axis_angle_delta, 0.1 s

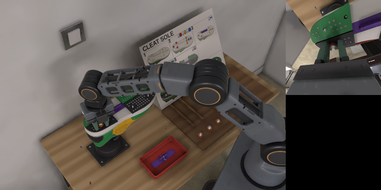R 598 180 226, 0 0 -100, -51 -86 0, 27. Camera 141 633 1118, 34 -54 -77, -85 -52 -1

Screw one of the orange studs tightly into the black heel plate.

position: 0.0 0.0 0.0; gripper: 0.0
